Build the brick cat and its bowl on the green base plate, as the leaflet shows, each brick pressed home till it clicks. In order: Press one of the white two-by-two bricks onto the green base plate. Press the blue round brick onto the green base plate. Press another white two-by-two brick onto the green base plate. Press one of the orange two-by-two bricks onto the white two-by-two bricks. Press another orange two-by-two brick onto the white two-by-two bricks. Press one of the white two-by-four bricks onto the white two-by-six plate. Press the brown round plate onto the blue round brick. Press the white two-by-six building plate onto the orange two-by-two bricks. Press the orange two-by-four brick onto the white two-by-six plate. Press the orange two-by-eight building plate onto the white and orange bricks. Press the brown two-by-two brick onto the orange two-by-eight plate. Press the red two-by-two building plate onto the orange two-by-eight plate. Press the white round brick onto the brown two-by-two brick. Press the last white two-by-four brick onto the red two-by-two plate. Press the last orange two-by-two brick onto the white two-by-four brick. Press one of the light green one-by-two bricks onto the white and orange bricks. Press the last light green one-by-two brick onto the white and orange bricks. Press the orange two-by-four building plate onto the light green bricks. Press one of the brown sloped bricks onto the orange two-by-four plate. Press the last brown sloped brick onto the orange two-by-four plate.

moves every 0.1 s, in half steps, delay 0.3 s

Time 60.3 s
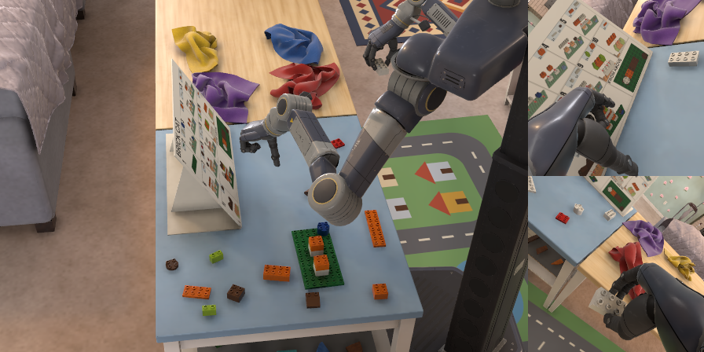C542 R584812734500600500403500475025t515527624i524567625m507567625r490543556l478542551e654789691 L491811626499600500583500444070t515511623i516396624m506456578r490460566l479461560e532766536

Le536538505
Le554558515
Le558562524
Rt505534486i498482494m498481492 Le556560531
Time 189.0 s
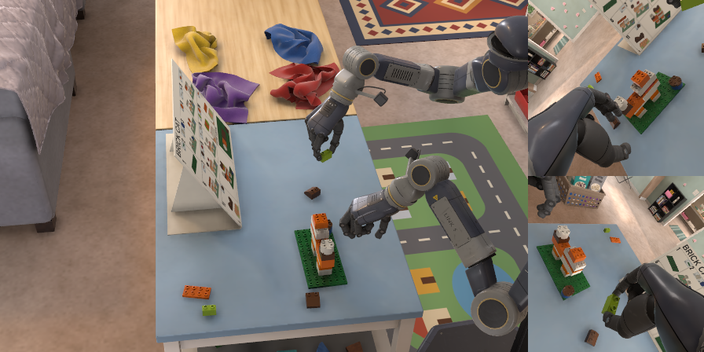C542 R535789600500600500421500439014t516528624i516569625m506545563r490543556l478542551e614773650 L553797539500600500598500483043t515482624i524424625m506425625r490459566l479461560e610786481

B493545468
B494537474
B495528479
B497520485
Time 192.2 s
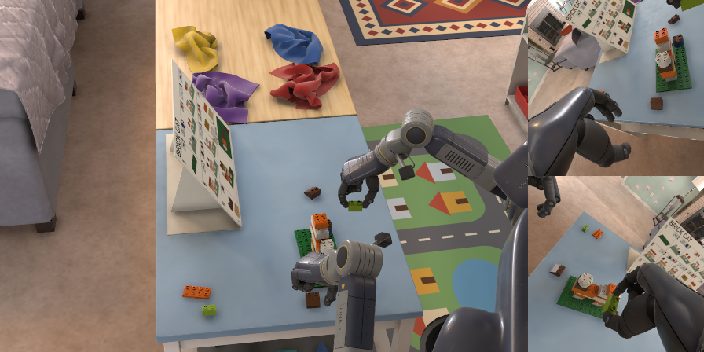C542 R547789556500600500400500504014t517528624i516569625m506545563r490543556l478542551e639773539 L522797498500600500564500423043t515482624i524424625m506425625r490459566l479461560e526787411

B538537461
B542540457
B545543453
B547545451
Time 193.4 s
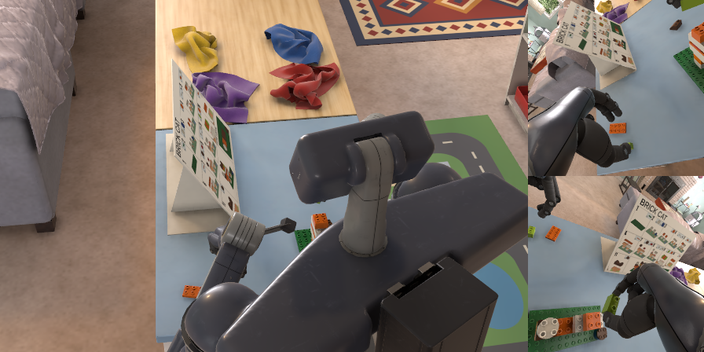C542 R523789564500600500409500542014t517528624i516569625m506545563r490543556l478542551e605773514 L478798520500600500530500405043t515482624i524424625m506425625r490459566l479461560e453787436

B519519480
B512512487
hold
hold
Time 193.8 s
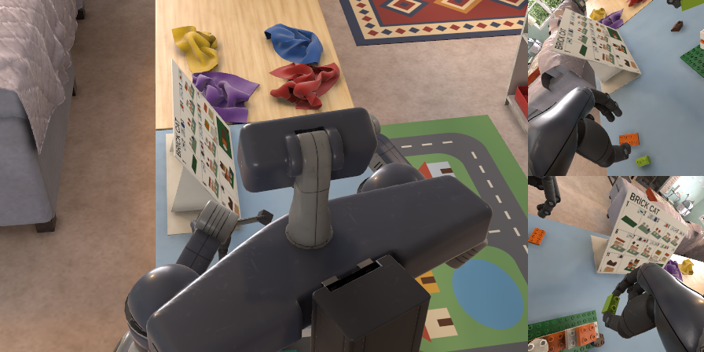C542 R518789567500600500413500550014t517528624i516569625m506545563r490543556l478542551e594773510 L469798528501600500521500402043t515482624i524424625m506425625r490459566l479461560e435787448

hold
hold
hold
hold
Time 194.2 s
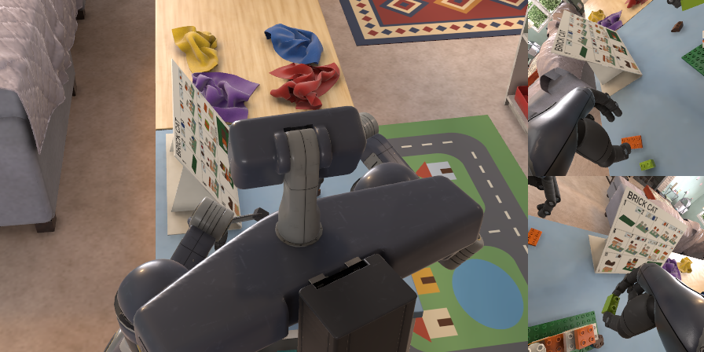C542 R518789568500600500414500551014t517528624i516569625m506545563r490543556l478542551e592773509 L468798529500600500519500402043t515482624i524424625m506425625r490459566l479461560e431787451

Ri502480494
hold
hold
R501484494500496500500
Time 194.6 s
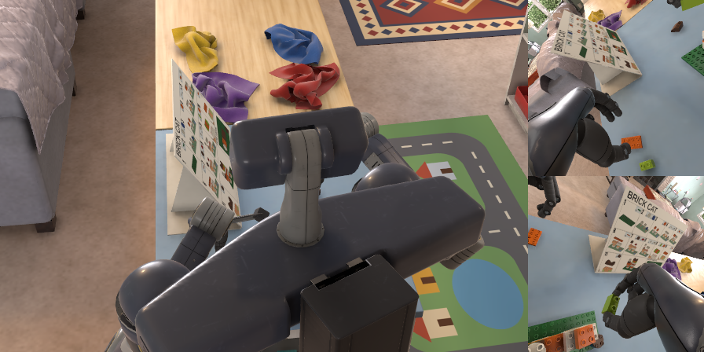C542 R518789568500600500414500551014t517528624i516569625m506545563r490543556l478542551e592773509 L468798529500600500519500402043t515482624i524424625m506425625r490459566l479461560e431787451

R506474490500488500500
R518494478500470500500
R526524467500452500500
R532544461500444500500
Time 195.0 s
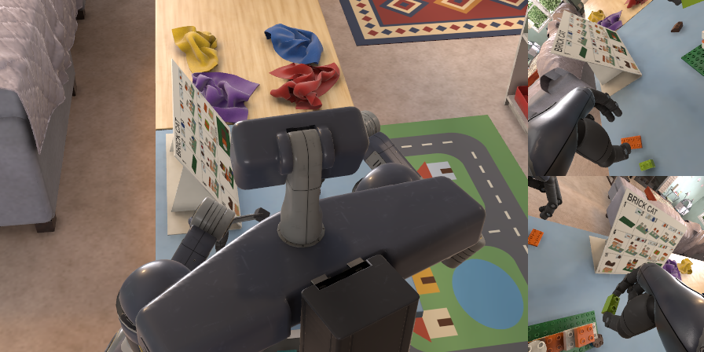C542 R519787567500600500413500549014t517528624i516568625m506545563r490543556l478542551e592772510 L468798529500600500519500402043t515482624i524424625m506425625r490459566l479461560e431787451

R532554461500444500500
R527558465500450500500e504510477
R523556472500458500500e504506481
R514544480500474500500e500508488
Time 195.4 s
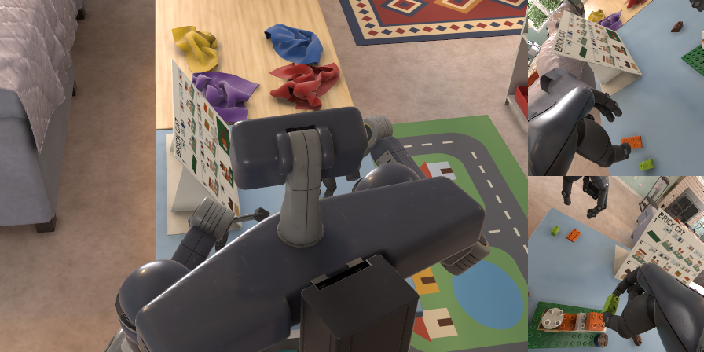C542 R525793560500600500401500515014t517528624i516568625m506545563r490543556l478542551e594773506 L468798529500600500519500402043t515482624i524424625m506425625r490459566l479461560e431787451

R505530491500488500500
R502516497
R499504497
hold
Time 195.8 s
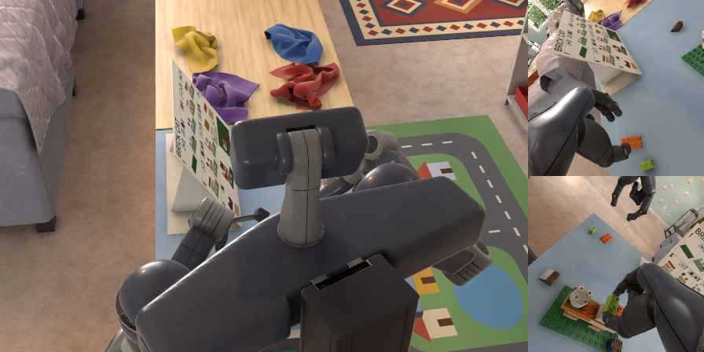C542 R529805556500600500401500489014t517528624i516568625m506545563r490543556l478542551e595775501 L468798529500600500519500402043t515482624i524424625m506425625r490459566l479461560e431787451

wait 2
Rt500518495
R499496497
hold
R499496497
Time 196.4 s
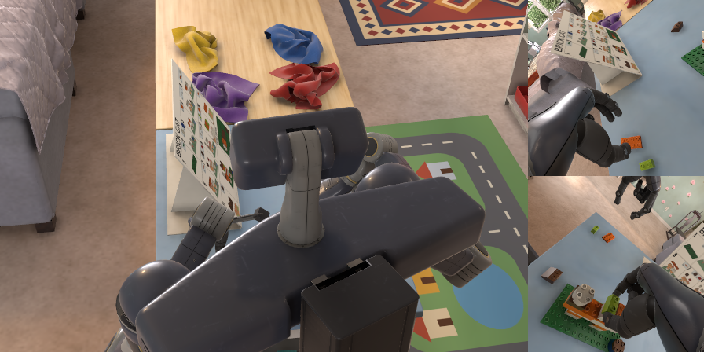C542 R529806555500600500401500488014t517528624i516568625m506545563r490543556l478542551e594776500 L468798529500600500519500402043t515482624i524424625m506425625r490459566l479461560e431788451

hold
hold
R498506503
R497514510
R498514508
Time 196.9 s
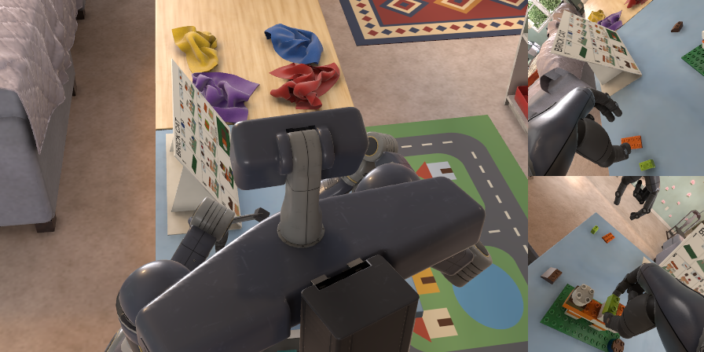C542 R529806555500600500401500488014t515527624i516568625m506545563r490543556l478542551e594776501 L468798529500600500519500402043t515482624i524424625m506425625r490459566l479461560e431788451

R498510503
hold
hold
Rt503519495
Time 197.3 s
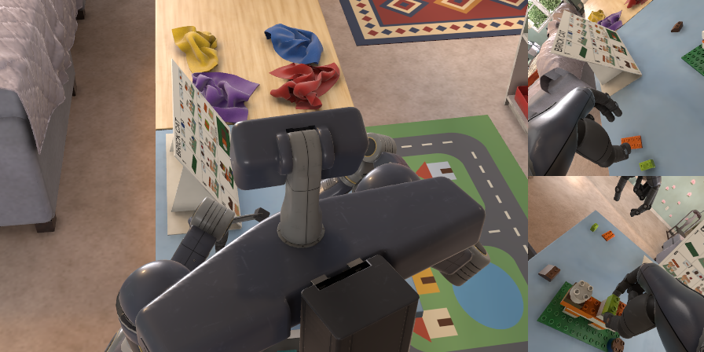C542 R529808557500600500401500488014t515527624i516568625m506545563r490543556l478542551e593776501 L468798529500600500519500402043t515482624i524424625m506425625r490459566l479461560e431788451

hold
hold
R499498497
R499496497
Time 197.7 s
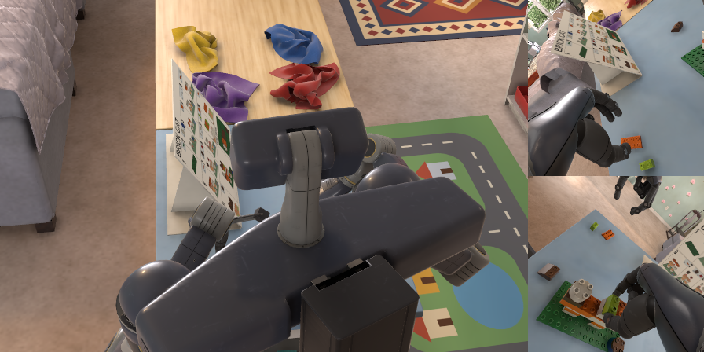C542 R529808558500600500401500488014t515527624i516568625m506545563r490543556l478542551e593776501 L468798529500600500519500402043t515482624i524424625m506425625r490459566l479461560e431788451

R498498499
R498502499
R499506497
R499510497
R499510497
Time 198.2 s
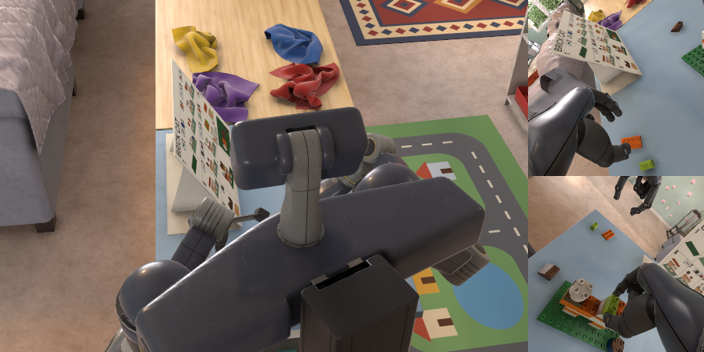C542 R529808558500600500401500488014t516527624i516568625m506545563r490543556l478542551e593776502 L468798529500600500519500402043t515482624i524424625m506425625r490459566l479461560e431788451

R499510497 L498500499
hold
hold
hold
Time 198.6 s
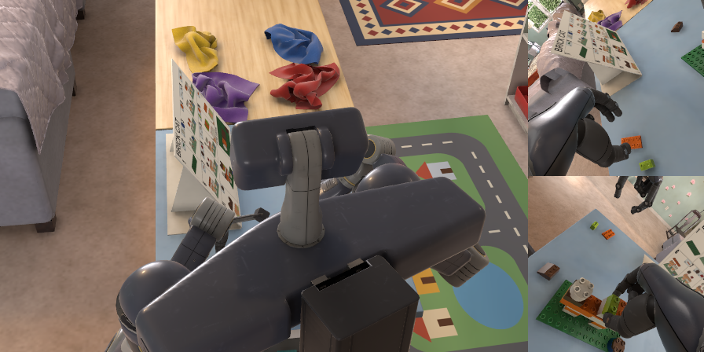C542 R529809558500600500401500488014t516527625i516568625m506545563r490543556l478542551e593777501 L468798529500600500519500402043t515482624i524424625m506425625r490459566l479461560e431787451

R501506498t501510498i501490498 L482496492500496500500
R501502498t499500500i500499500 L461494484500494500500
R499500497t500498500i500501500 L434504475500490500500
R499498497t500497500i500502500 L412516467500486500500
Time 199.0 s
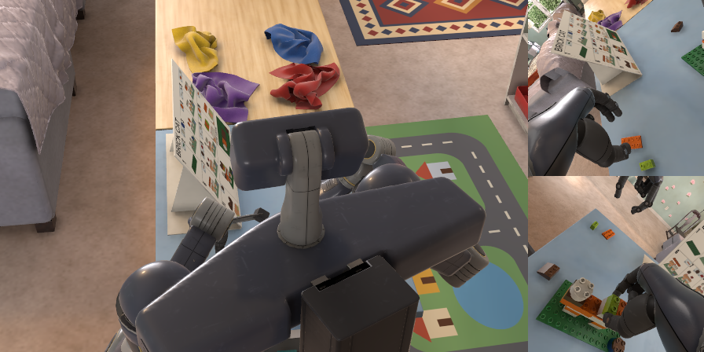C542 R529809558500600500401500488014t516527625i516568625m506545563r490543556l478542551e593777501 L468798529500600500520500402043t515482624i524424625m506425625r490459566l479461560e431788451

R501496498t500497500i500504500 L405522465500486500500
R499490497t500492500i500507500m500499503r500499502l500499501 L405524465500486500500
R492476493t500494500m500499507r500500504l501497503 L406524463500484500500e520516438
R482462487i500502500m500498507r500499504l500499504 L407526464499484502500
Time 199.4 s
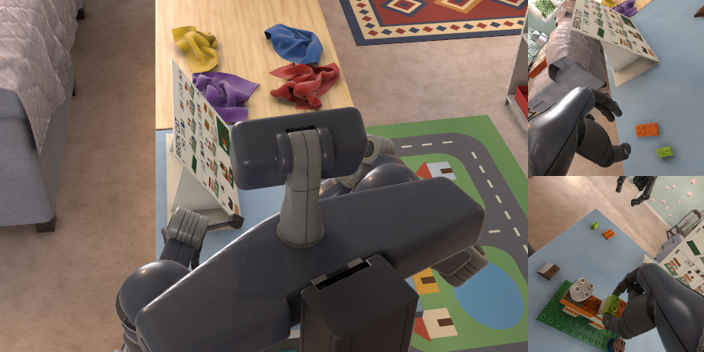C542 R529809558500600500401500488019t516524625i516570625m506545563r490543556l478542551e593777501 L452800523501600500528500404043t515482624i524424625m506425625r490459566l479461560e431791441

R453464470i499500500m500500507r500498506l500499503 L406526466499486502500
R425474454m500500505r500498505l501499505e486504515 L405526465500486500500
R413488447r500499504e479508516 L411524466500486500500
R410496443l501500504e472512516 L420520470499486502500
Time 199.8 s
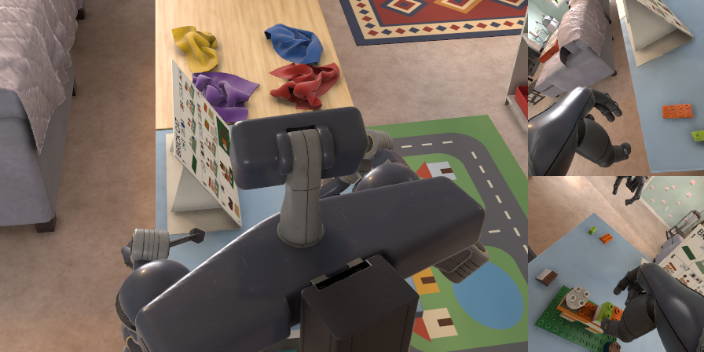C542 R524803555500600500401500488026t516518625i516576625m506543570r490542561l478540554e592776503 L428806515500600500540500409043t515482624i524424625m506425625r490459566l479461560e437796425

R410498443m500500501r500500502l500500502 L441514477501490503500
R412498444t499500500 L462510485502494501500
R412500444 L483504493
R411500446 L495500497
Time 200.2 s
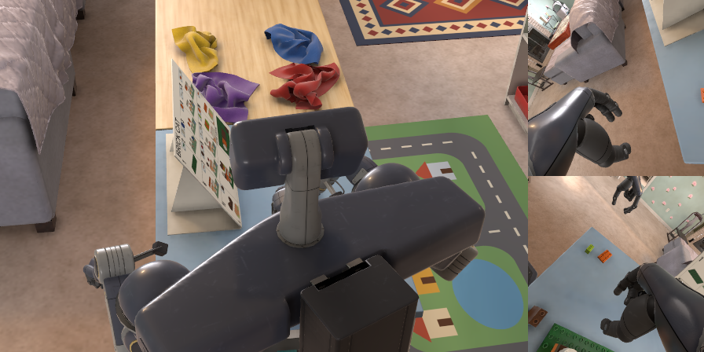C542 R504801543500600500401500488027t516518625i515576625m506543574r490541565l479539559e587778507 L411811509500600500549500413043t515482624i524424625m506425625r490459566l479461560e441797421

R411498446e450502538
R412500444
R414508445
R416522449502502501500
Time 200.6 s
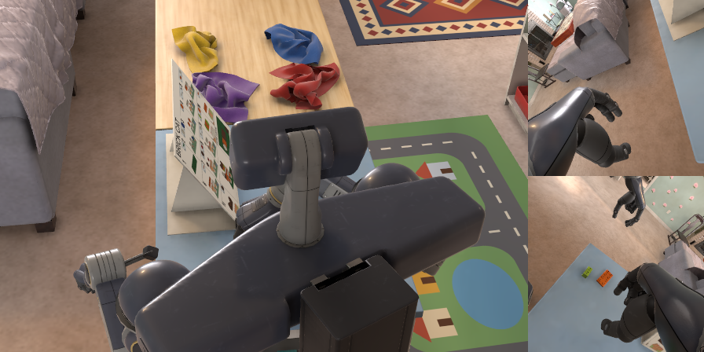C542 R486801532500600500401500488027t515518625i515576625m506543574r490540566l479539560e579780512 L408811508500600500550500413043t515482624i524424625m506425625r490459566l479461560e442797420

R432548458
R449572468
R473584482e491522472
R492584493
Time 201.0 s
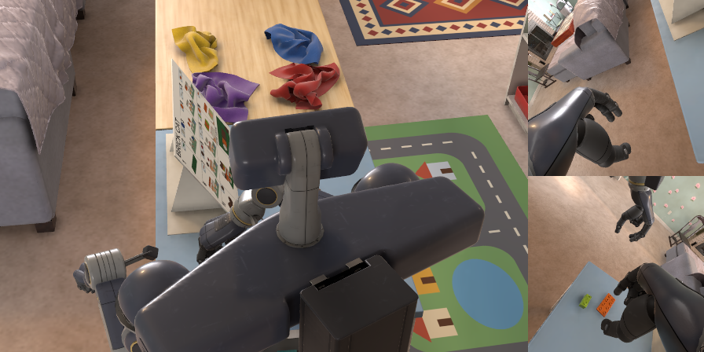C542 R467805521501600500401501489027t515518625i515576625m506543574r490540566l479539560e566781519 L408811508500600500550500413043t515482624i524424625m506425625r490459566l479461560e442797420

R500566500
R502542501
R502520501
hold
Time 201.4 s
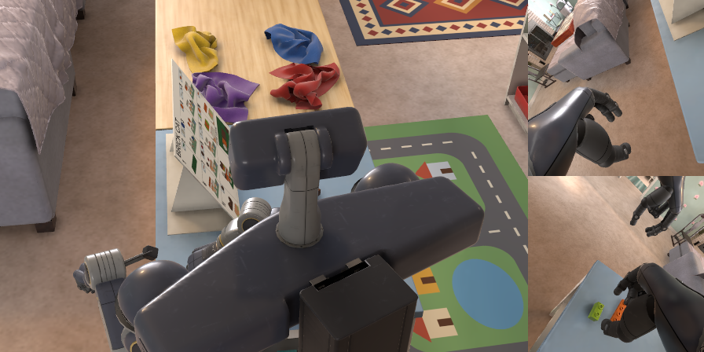C542 R462823518501600500401501489027t515518625i515576625m506543574r490540566l479539560e562786513 L408811508500600500550500413043t515482624i524424625m506425625r490459566l479461560e442797420

hold
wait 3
R503500499 L501496498
hold
L503496499
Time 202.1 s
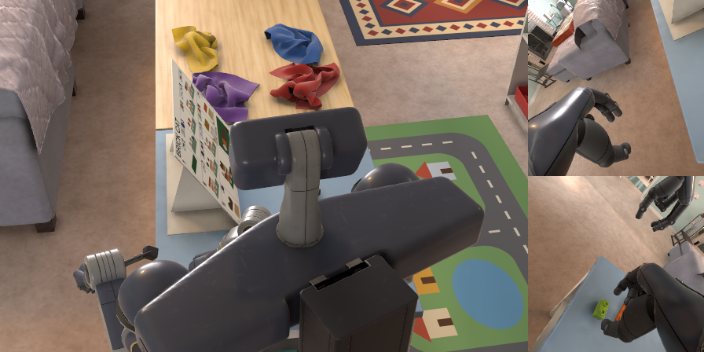C542 R462827518500600501401500489027t515518625i515576625m506543574r490540566l479539560e563787510 L408811508500600500550500413043t515482624i524424625m506425625r490459566l479461560e442797420

hold
hold
R502516497500502500500
R502532497
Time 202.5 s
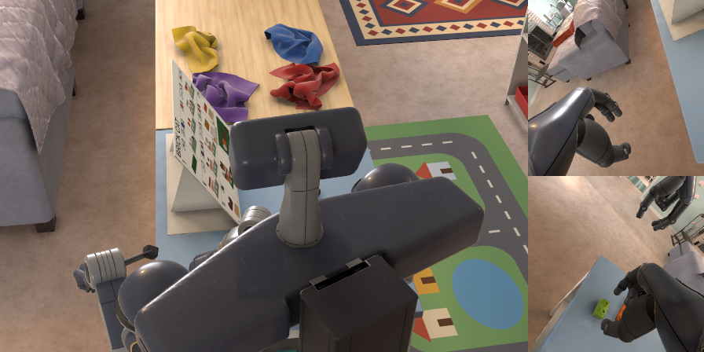C542 R462827518500600501401500489027t515518625i515576625m506543574r490540566l479539560e563787510 L408811508500600500550500413043t515482624i524424625m506425625r490459566l479461560e442797420

R502534497498502499500
R500528496497502501500
R501516498
hold
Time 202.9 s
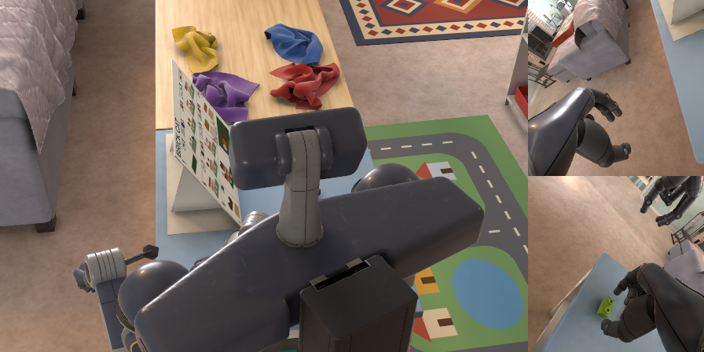C542 R462831518500600500400500490027t515518625i515576625m506543574r490540566l479539560e563788508 L408811508500600500550500413043t515482624i524424625m506425625r490459566l479461560e441797421

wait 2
Rt500506500i500495500
hold
Rt500506500i500495500
Rt500505500i500495500
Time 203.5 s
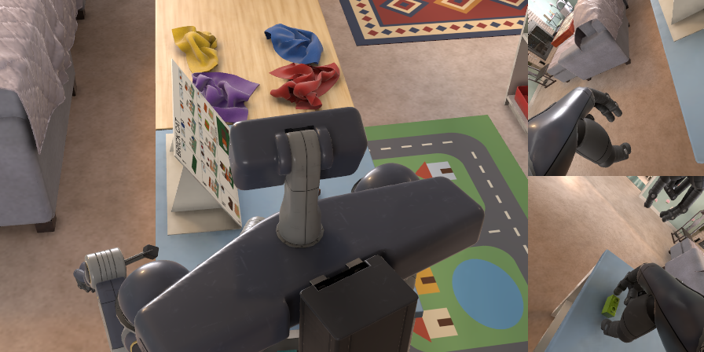C542 R462835517500600499400500491027t515518625i515576625m506543574r490540566l479539560e563789507 L408811508500600500550500413043t515482624i524424625m506425625r490459566l479461560e441797421

Rt500505500i500495500
Rt500505500i500495500
Rt501505499i501496499
Rt501512497i502489497m500500497r500500498l500501498
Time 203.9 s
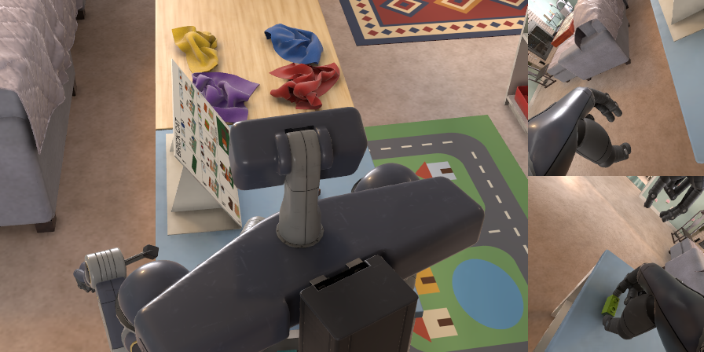C542 R462834517500600499400500491018t515524625i515570625m506543574r490540566l479539560e563789507 L408811508500600500550500413043t515482624i524424625m506425625r490459566l479461560e441797421

Rt502519494i503482494r500500497l501500497
Rt502520494i503481494m500500497l501500497
R504488500t501520494i502480494m500500497r500500497l501501497
R510470503t502520494m500500497r500500497l501500498
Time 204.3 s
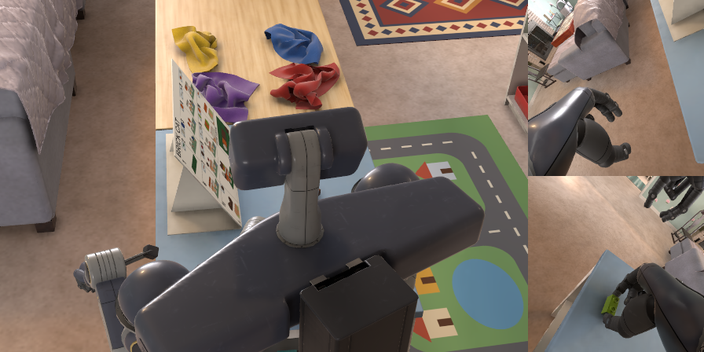C542 R462834517500600499400500491014t515527625i516568625m506543573r490541565l479539558e563789507 L408811508500600500550500413043t515482624i524424625m506425625r490459566l479461560e441797421

R516446512m500500497l500500498
R524422519m500500497r500500497l500500498
R528408519e515472539
R529406522m500500497r500501497l500501498
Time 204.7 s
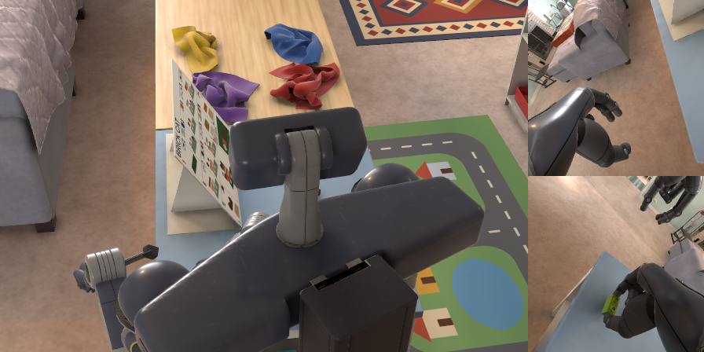C542 R463830518500600499400500491014t515527624i515568625m507544569r490540561l479540555e564789507 L408811508500600500550500413043t515482624i524424625m506425625r490459566l479461560e441797421

R531408523
R534410525501498498500m500500497l500501498
R544418532m500501498r499501498
R554432543500498500500
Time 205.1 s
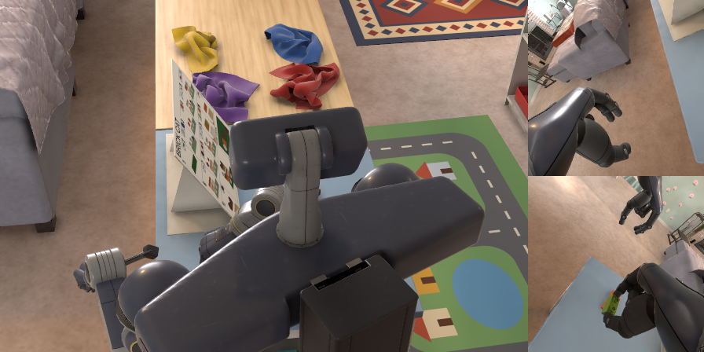C542 R469810523500600500400500491014t515527624i515568625m507544566r491541558l479540553e567783514 L408811508500600500550500413043t515482624i524424625m506425625r490459566l479461560e442797420

R565452552e541472510
R573472557500498500500e548478498
R578486562
R578494564500498500500
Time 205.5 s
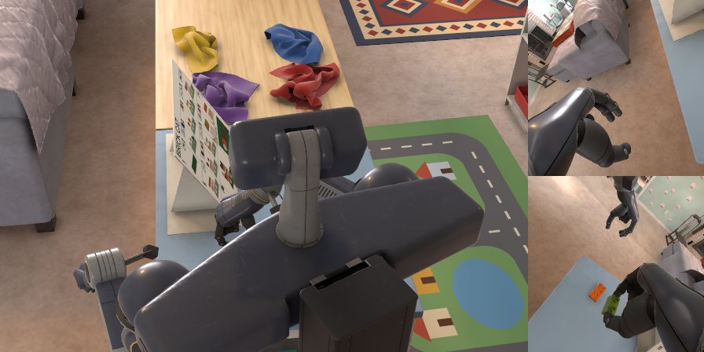C542 R480793532500600500401500490014t515527624i515568625m507544563r490542556l478541551e572777521 L408811508500600500550500413043t515482624i524424625m506425625r490459566l479461560e442797420

R577498563
R578500562501498498500 L499500497
R578500562e530480497
R578500562501498498500e527476502
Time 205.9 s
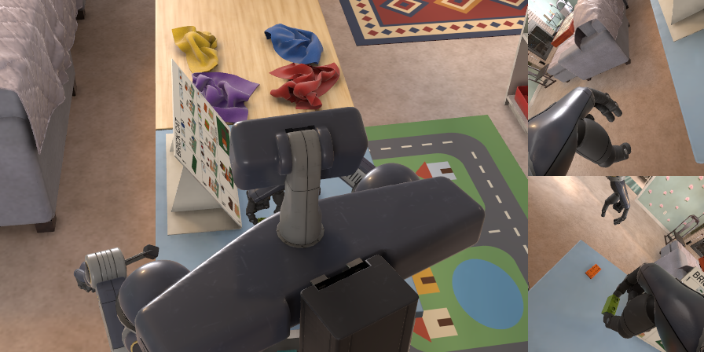C542 R497791546499600500401499488014t515527624i515568625m507544563r490542556l478541551e581774518 L409811508500600500550500413043t515482624i524424625m506425625r490459566l479461560e441797420

R578506562e520480502
R574518559500498500500e515484502
R561536550500498500500
R543556534
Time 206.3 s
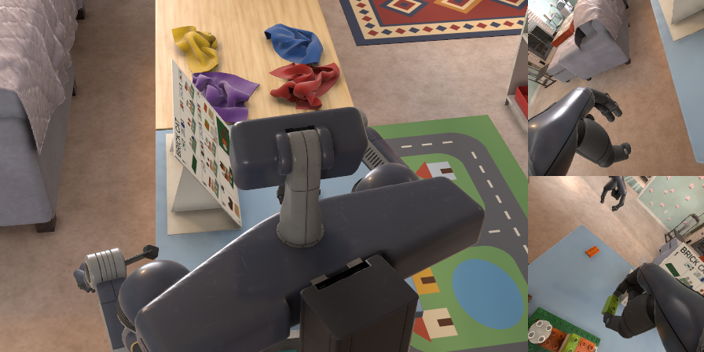C542 R514791560500600501401500487014t515527624i515568625m507544563r490542556l478541551e588770516 L408811508500600500550500413043t515482624i524424625m506425625r490459566l479461560e442797420

R522558518t501520494r500501499l500501500
R507544504
R501526498
hold
